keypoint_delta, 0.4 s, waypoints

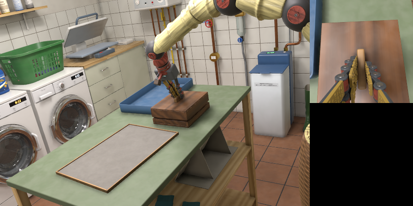R 23 515 1429, 25 90 36, 84 -1 -55, 16. Camera 629, -6 35 93, 98 17 0

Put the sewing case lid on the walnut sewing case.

R500511500513500491488500508
